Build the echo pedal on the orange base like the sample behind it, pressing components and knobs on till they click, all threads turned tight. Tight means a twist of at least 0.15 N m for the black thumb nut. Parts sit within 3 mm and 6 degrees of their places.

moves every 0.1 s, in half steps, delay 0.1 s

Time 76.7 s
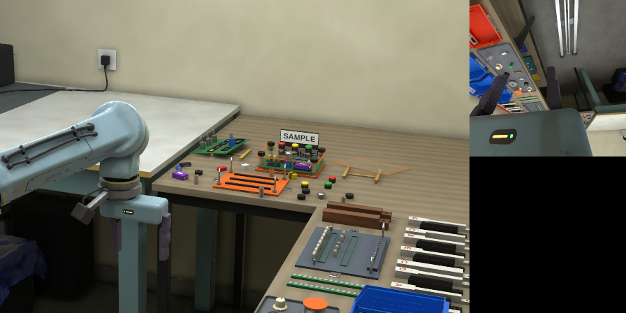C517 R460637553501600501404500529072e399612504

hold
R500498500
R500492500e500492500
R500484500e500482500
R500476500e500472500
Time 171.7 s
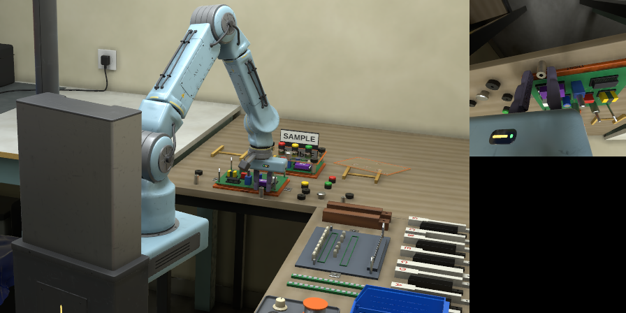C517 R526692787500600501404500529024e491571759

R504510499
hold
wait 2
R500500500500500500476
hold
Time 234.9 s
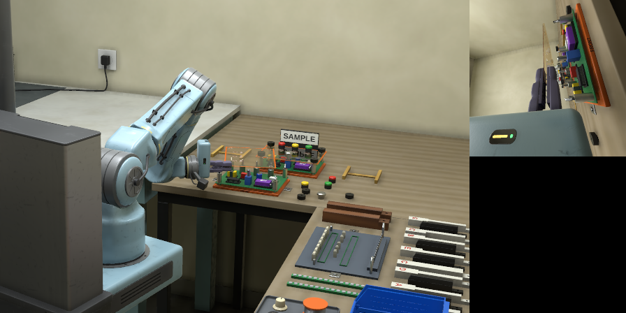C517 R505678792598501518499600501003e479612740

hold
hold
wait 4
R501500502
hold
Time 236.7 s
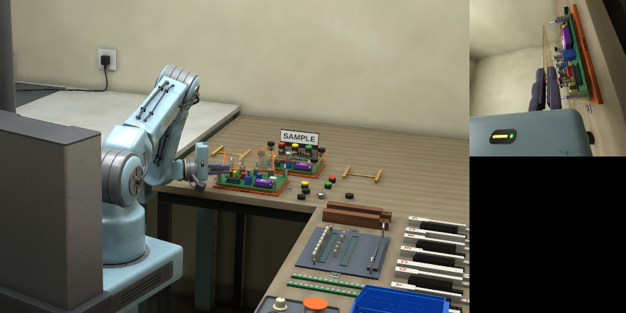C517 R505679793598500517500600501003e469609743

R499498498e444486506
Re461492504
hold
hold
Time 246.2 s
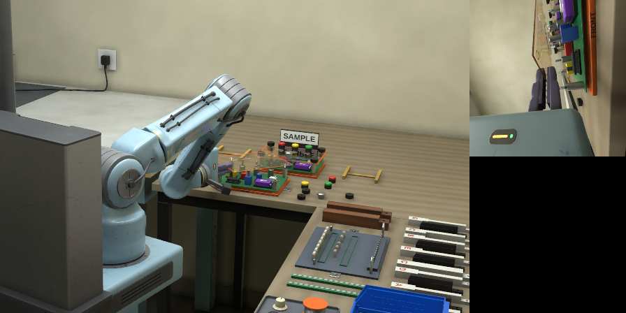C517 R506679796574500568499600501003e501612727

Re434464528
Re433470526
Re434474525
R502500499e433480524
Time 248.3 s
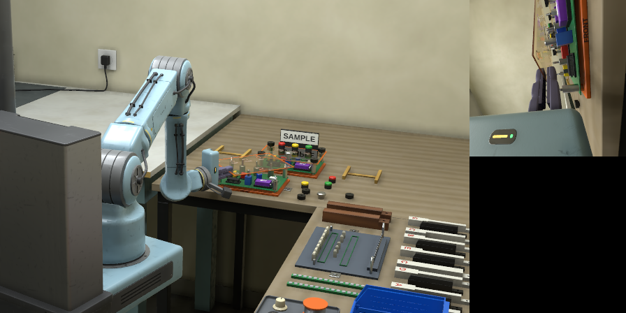C517 R506681796574499568500600502003e465602742

hold
hold
hold
hold
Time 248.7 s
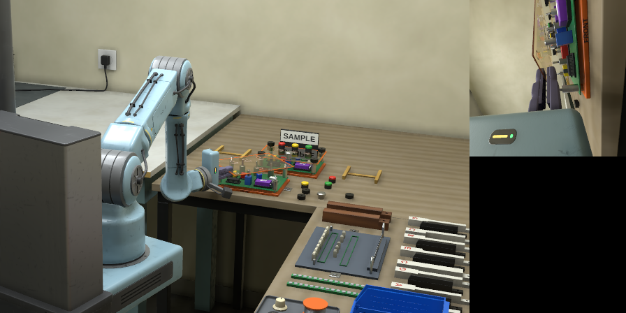C517 R506681796573499568500600502006e466602742

hold
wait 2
R498502501
R491502492
R476502478
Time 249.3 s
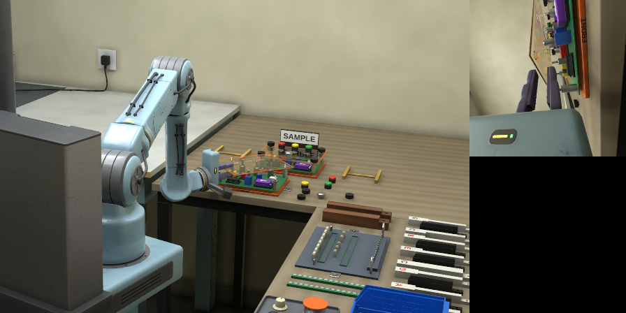C517 R506682796573499568499600502016e466602742

R479490460495490504500
R496476443488470510500
R514470440483458514500
R524478455482458513500
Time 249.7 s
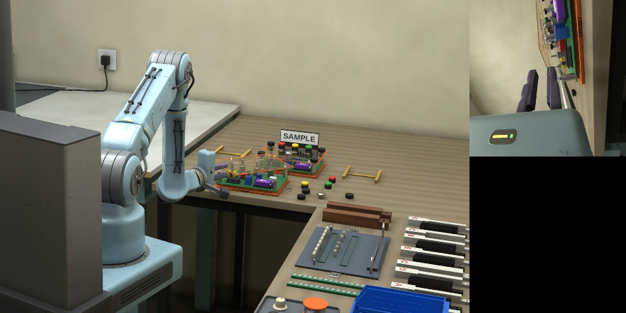C517 R502679788566505575496600497016e466596738

R532484470482460510500
R536486474482462510500
R537488481481462509500e524466466
R543490495481462506500e504480483
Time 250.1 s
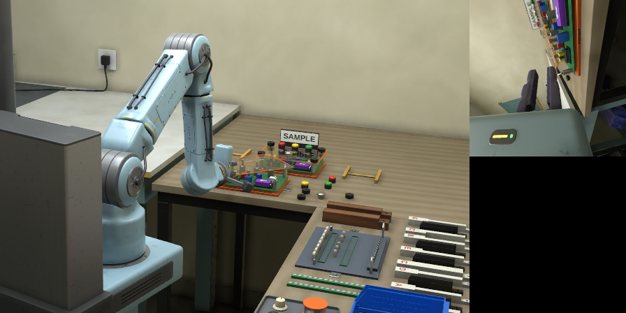C517 R509675780540520590491598482016e477584728

R545490503480460504500e496490495
R545492506480460504500e506498495
R543496519479458503500e520508496
R543502537477456501500e527520500
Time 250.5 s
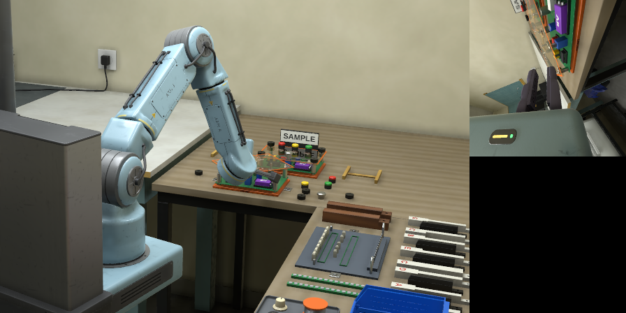C517 R518673780511535593496594466016e478581725

R537506545477458498500
R527508540482466497500
R518506527487478498500
hold
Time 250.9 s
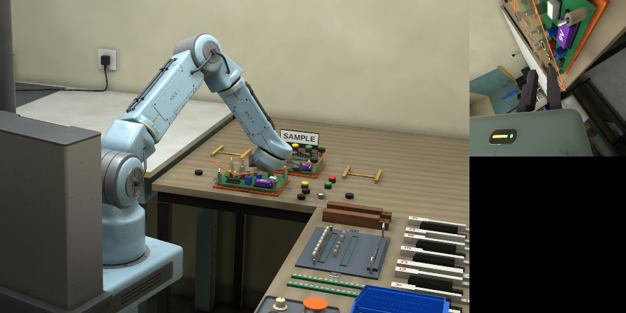C517 R527674789485549586509587451016e484587726

R498500501500498500500
hold
hold
R498506501511500504500
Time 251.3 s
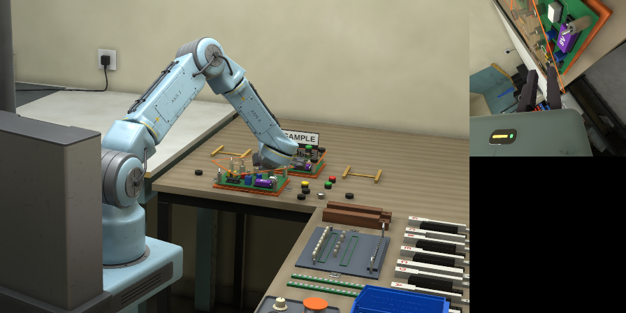C517 R528674790482551584511586450016e485588727

R498512501524498506500
R500520500532498507500
R498522501539500508500
R498524501543500510500
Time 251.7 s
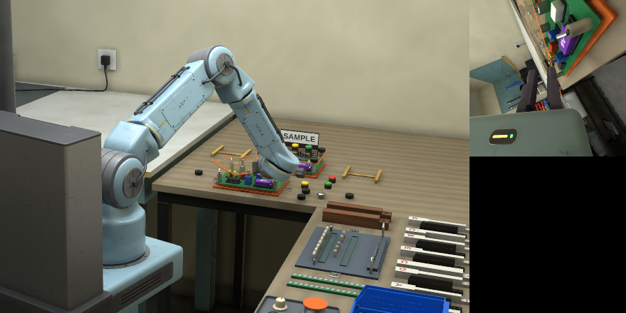C517 R527677790479534592508594467016e491593725

R500522500540498510500
R499516498533498508500
R498512501524500506500
R495506512514500504500
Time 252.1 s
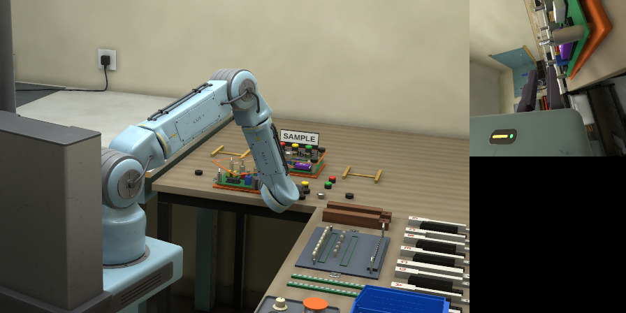C517 R527681790477506597502600494016e505605721

R493500525507500502500
R494498529504500502500
R494498527504500502500
R496498517
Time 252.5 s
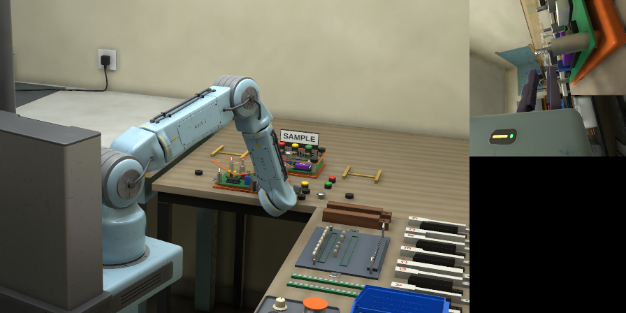C517 R526682795477500597500600500016e506609722

hold
R500500500
hold
R500500500500500500484
R500496500
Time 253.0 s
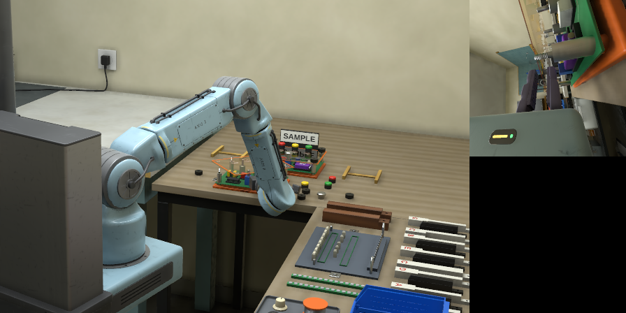C517 R525681796477499597500600501016e506610723

R500490500
R496476501500508500500
R490464504500520500500
R478470506502540499500e476450497
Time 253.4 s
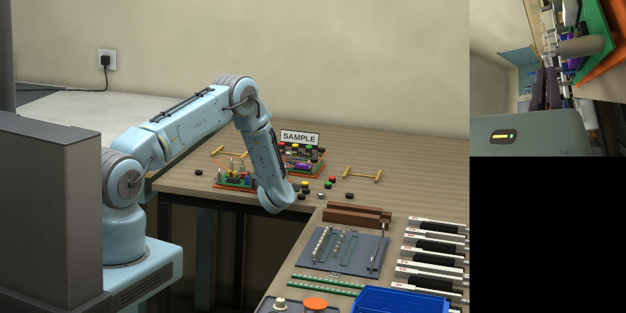C517 R525679796480500598500600500003e505607722

R470488508502556499500e489462491
R465500509500562500500e502480487
R467502508501560502500e511500491
R470504505501556502500e516520497
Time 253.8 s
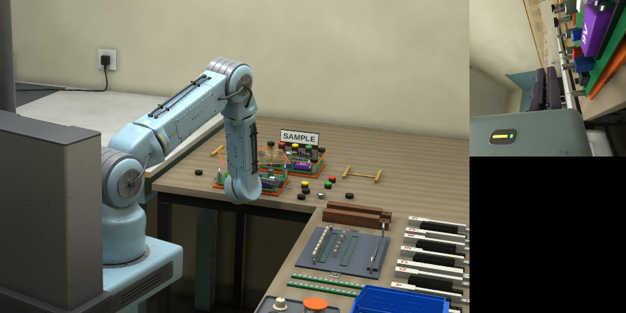C517 R519675798518499598500600501003e502599721

R476512503500546500500e505528512
R483522499499532498500
R490520501499518498500
hold
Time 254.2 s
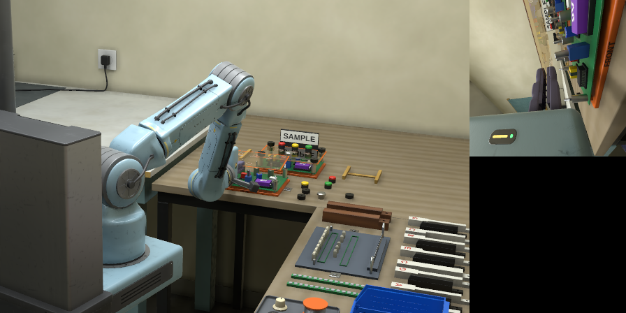C517 R514678799550500586499600501003e503604723

hold
R502500499503500500500
hold
hold
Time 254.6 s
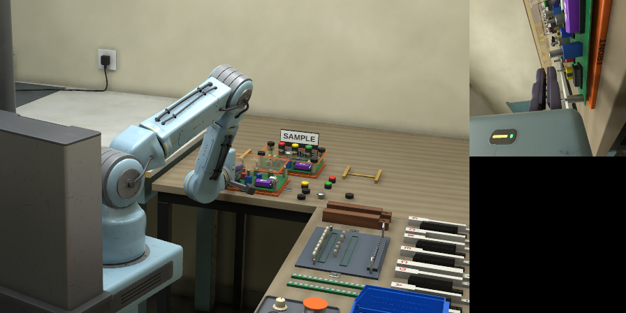C517 R514679799553500585499600501003e502605724

hold
R502504499
R504510499503502500500
R504512499
